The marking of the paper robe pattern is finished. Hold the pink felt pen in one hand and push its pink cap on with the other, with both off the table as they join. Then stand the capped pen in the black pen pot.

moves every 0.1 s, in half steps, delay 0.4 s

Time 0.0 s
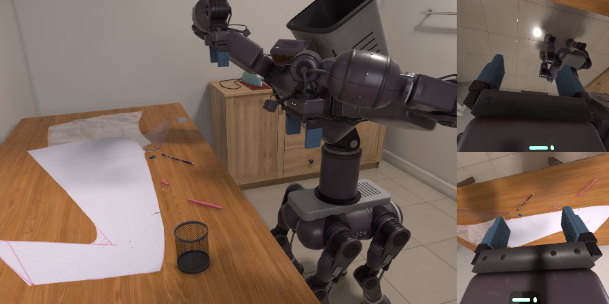C522 R490556585501600500528500404094e475528669 L545586469500600500471500596094e627559451

hold
R496510498e469542485 L497508500e488526492
R492530497500500497500e427612456 L496526498500500497500e474572481
R486552497502500496500e402664430 L492546497e461610473
R487554498e415654426 L492550497500500497500e464616476
R504532502e447598446 L503534500e467614482
R517508506498500504500e476538471 L513514502498500504500e475590488
R511498503498500504500 L508500500e489544494
R506496503
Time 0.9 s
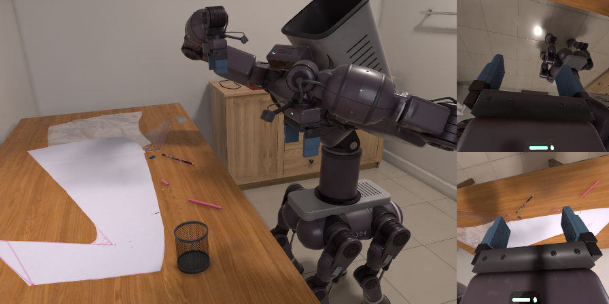C522 R487564585503600501529500404094e463548662 L543594469502600501472500596094e623572448

L501498501500500500500
R500504500
hold
R494508497500502500500 L494506503500502500500
R489516491501508501500e504492510 L483512511500506500500e494482500
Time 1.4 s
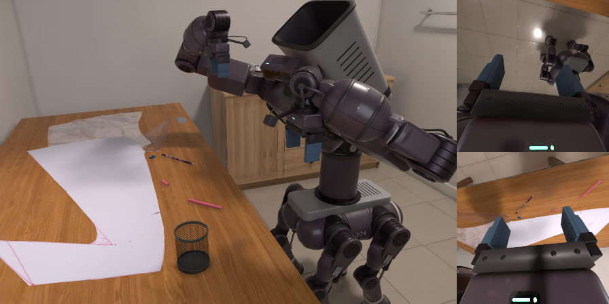C522 R490565585500600500529500404094e456560654 L545596469500600500472500596094e617590445

R477536481500516500500e508486520 L465526518500512500500e489462500
R463552472500524500500e508486523 L445542526500518500500e476452498
R455564466500530500500e508486517 L435550533500524500500e455458493
R448572461500534500500e501498507 L425556537500528500500e434464487
R445576458499536499500e492520491 L419558539500528500460
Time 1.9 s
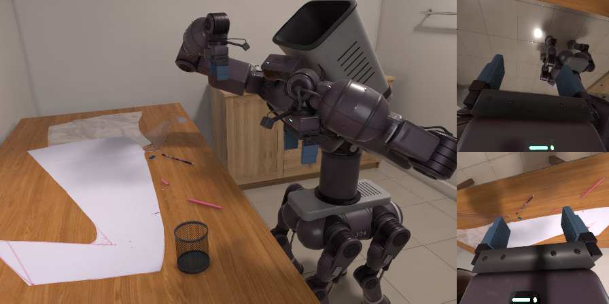C522 R488568584500600500525500403094e456560655 L542598470500600500475500597094e617588445

R445578458499536499500e487532482 L419560539500528500460
R445580458499536501460 L421560541500530500460
R444578457499538501460 L419560539501530501500
R444578457499538501460 L419560539501530501500
R445580455500536500500 L419560539499528501460
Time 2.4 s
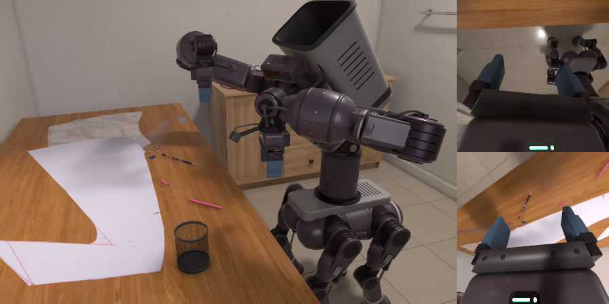C522 R475586575501600501496501400094e456559657 L524612479501600500497500600094e603577443

R447580457500536500460 L419560539499528501500
R447580457499536501472e491536467 L419560539501528501500
R445578458499536501500e493534466 L423556538501528501500
R445578455499536501500e494536462 L432548536500526500500
R445580455499538499500 L444540528500520500500
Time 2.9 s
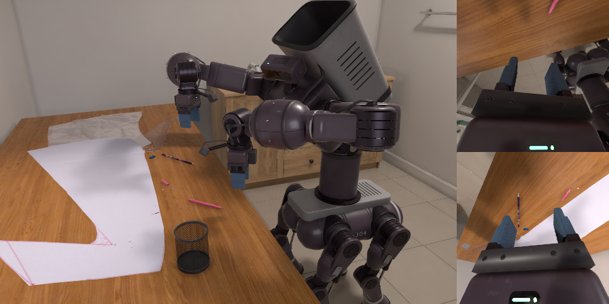C522 R461607564501600501464501407061e453569651 L503628490501600500523500597044e578570444

R445580455499538499500 L458530520500514503500
R448576458500536500500 L475518512500508503500
R455566463499530501500 L488506505
R462554470499524501500 L497502503500502500500
R474538478499518501500 L500500500
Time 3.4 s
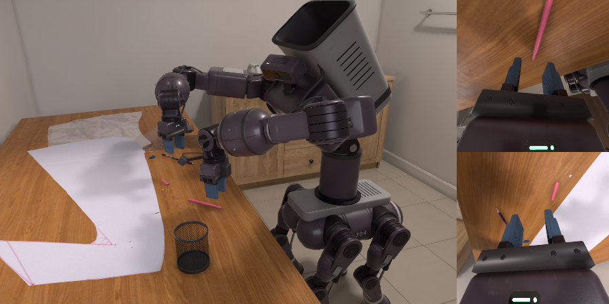C522 R447628553501600501435501424041e451579641 L486641498501600500544499590040e554568451

R484524485499512501500
R493512493
R497504497500502500500
R500500500
hold
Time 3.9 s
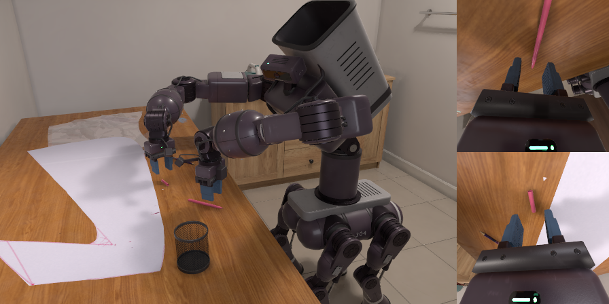C522 R437642545500600501419501441041e451588631 L483643499500600500547500589040e550568452

R501506501 L494502503
R501524501 L483506511
R503540503 L471514519e467508514
R501546504500502500500 L458520525e454510521
R503538503 L451520529e447508528
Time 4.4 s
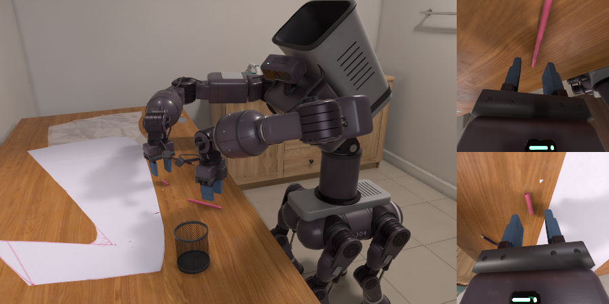C522 R436643545500600500419501442041e451589630 L483643499500600500546500589040e550568452

R503528503 L449522533e442512532
R501514501 L455524528
L468526519
L481524512
L491520505
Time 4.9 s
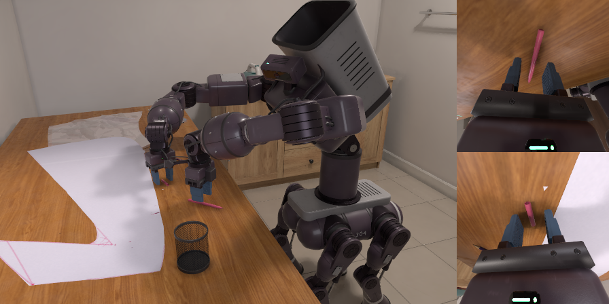C522 R437652546500600501418501443041e451593631 L474647505501600500546500589040e540570457

L497512503500498500500
hold
hold
R500500500500500500460 L501500499500500500460
hold
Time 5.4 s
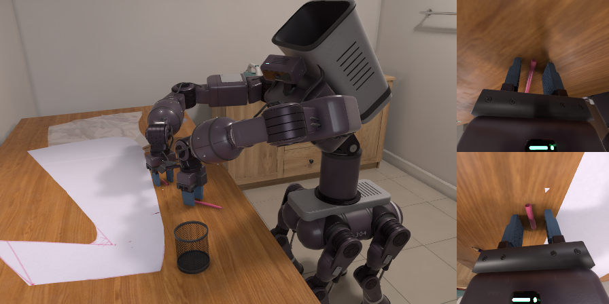C522 R437653546500600500418500443041e451594631 L468653509501600500546500589040e531573462

hold
hold
hold
hold
hold
hold
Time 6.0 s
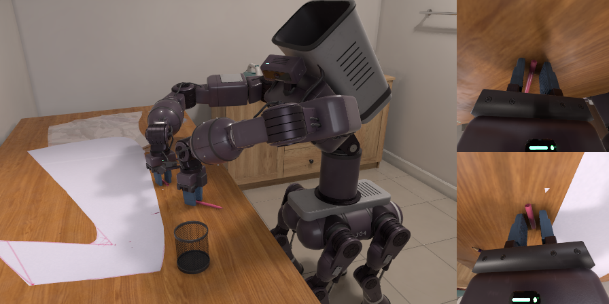C522 R437653546500600500418500443025e451594631 L468653509501600500546500589029e531573462

R501480499 L500480500
R503460497499500499500 L499458499500500503500
R512442483493504493500 L499434490501494507500
R524442470488508487500e503478492 L499426482504488513500
R533452453482512481500 L496428469506482519500
R540466444478514477500 L496434463508478523500e559490467
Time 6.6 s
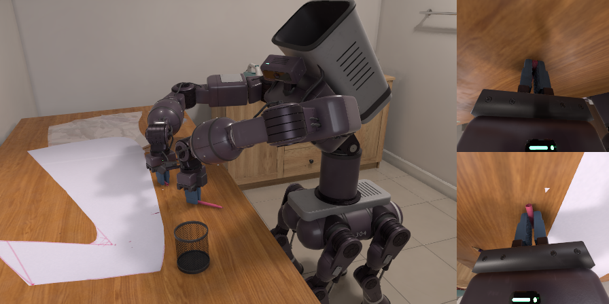C522 R437652546500600500418501443009e451594631 L468652509501600500546500589008e532572462

R543482441477516475500 L496442460507476526500
R541488441475516476500 L495448459507476529500
R541484441475514476500 L495448459507476529500
R543484441475514476500 L497448459507476526500
R541486441475514476500 L496452457507476526500
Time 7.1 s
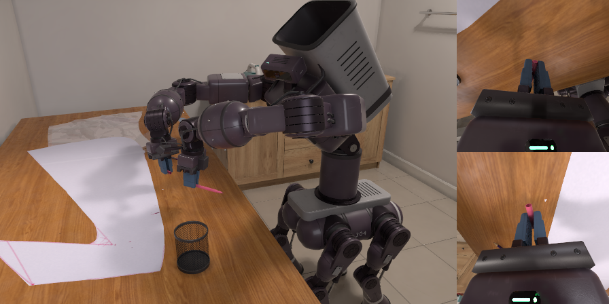C522 R444639537513598488414505449009e452590628 L467634503487599503534502594008e543567457

R541488441476516474500 L493452457506476527500
R541484441476516474500 L495448459507476529500
R542484442475514476500 L497448459509476527500
R540484444475514476500 L497448456507476526500
R539486442475514476500 L495450456507476526500
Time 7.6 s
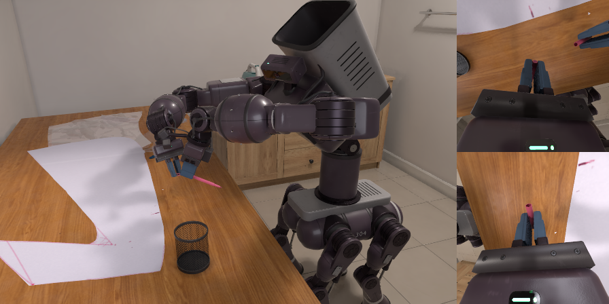C522 R454636521530589464410514459009e453598624 L466620492463593504512501599008e558566450

R539484442475516476500 L496448457506476527500
R539482442475516476500 L496448457507476529500
R539482442475514476500 L496446457507476529500
R538484443476514474500e518534475 L497448456507476526500
R538482441476516474500 L497450456507476526500
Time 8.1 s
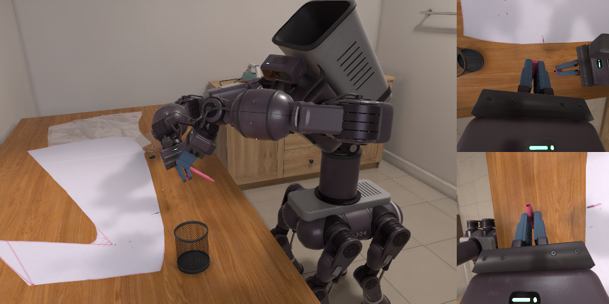C522 R464632507540572444409525467009e455607618 L465608482443582499493496600008e570567446

R533476442475516476500 L497448456507476529500
R528470444480512481500 L500450456507476529500
R515468451484510485500 L500454459507476526500
R504466463490506490500 L504468469506478524500
R497472479 L508484482505482520500
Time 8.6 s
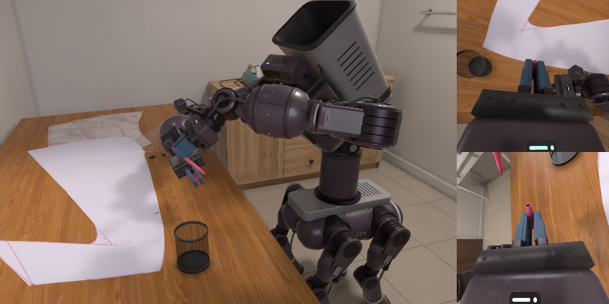C522 R475627490545546423412540473009e459616612 L464593469425565488471484594008e579569444

R495484491 L510506496502490511500
L508518506
L504516507
L503506503
hold
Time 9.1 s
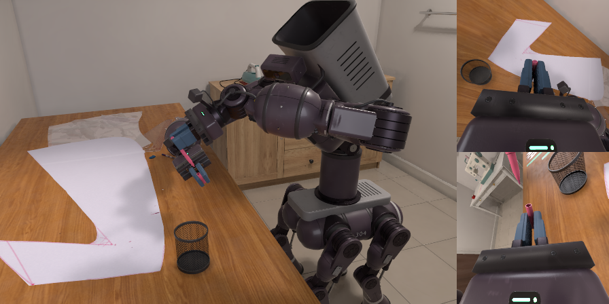C522 R479620479543531415416547474009e464618604 L465583460416549476459471587008e584571443

hold
hold
R497494497
R496488496
R496486496 L500500500
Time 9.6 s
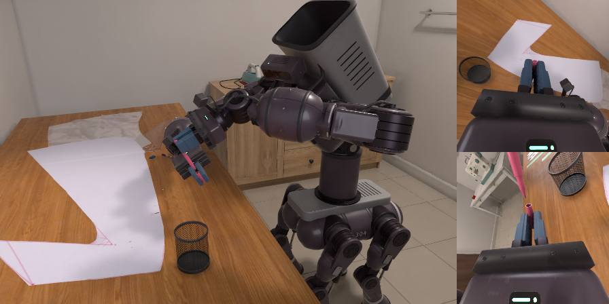C522 R478619478543531415416547474009e464617603 L466586461415546474458469585008e586571443

R496488496
R493488493
R495486491
R495484491
R493482490
R493482490
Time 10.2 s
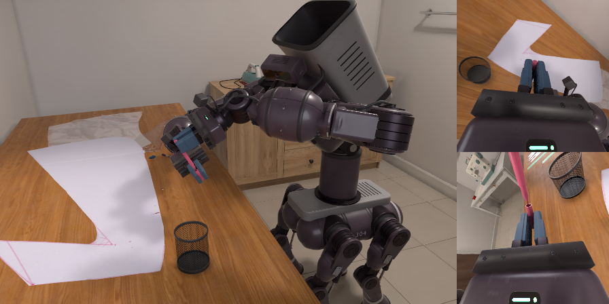C522 R477616478543531415416547474009e464616602 L466586461415546475458469585008e586571443

R495484491
R495484491
R495484491
R495484491499502501500
hold
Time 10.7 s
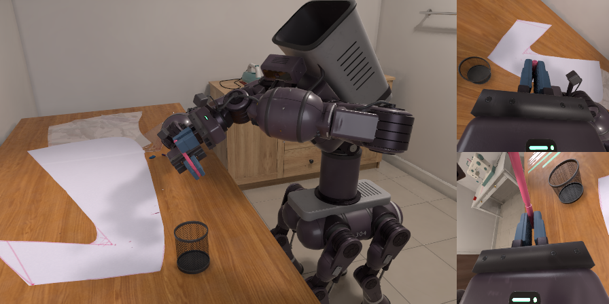C522 R476612475543531415416547474009e465613599 L466586461415546474458469585008e586571443

R499494499 L501508507503500497500
R501502504
R503506506
R503506503
R501504501
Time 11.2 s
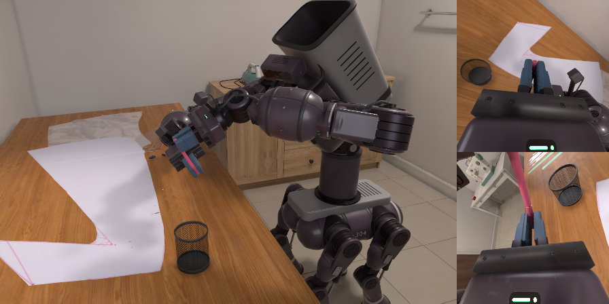C522 R475610474543532416415546474009e466611598 L466585460415545474458470585008e586571443

R501504501
hold
hold
R500502500500500500516
hold
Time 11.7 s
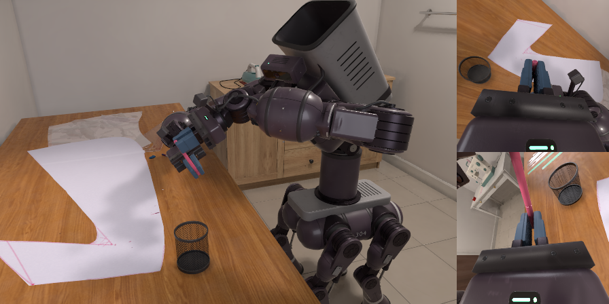C522 R475611475543531415415546474009e465612599 L466586461415547474457469585008e585571443

hold
hold
hold
hold
R500500503500500500516 L500500497
R495498518 L496490487497500500500
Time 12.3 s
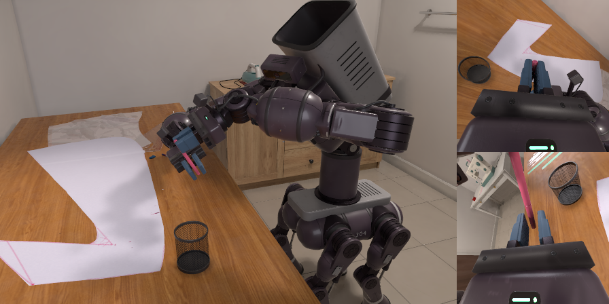C522 R475612475543531415415546474024e465613599 L466586461415546474457469585008e585571443

R491496538 L493482471494500500500
R496494561 L492488450487498501500
R508492577 L499502428477498502500
R521488587 L505516414470498503500
R530486592501498499500 L508524411467496503500
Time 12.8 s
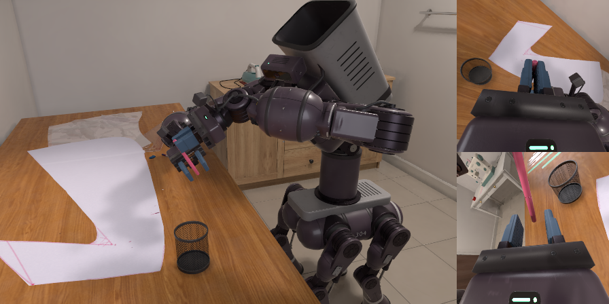C522 R475611477542531415415546474041e464613601 L465584459415546474457470585008e585571443

R532488585 L507526420472496502500
R530490571 L505522432476496500500
R522492550 L503516451482498501500e510500502
R516494535 L503512468487498501500e507496502
R508498517 L502506485
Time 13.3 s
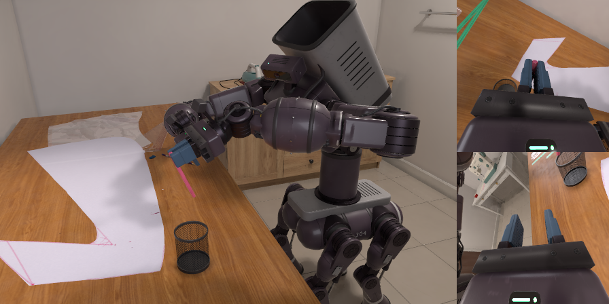C522 R478609496542531415415546475041e456613621 L466586442415539464456487589008e589573443

R503500506 L500502494499500501500
hold
hold
L500520500
L500544500
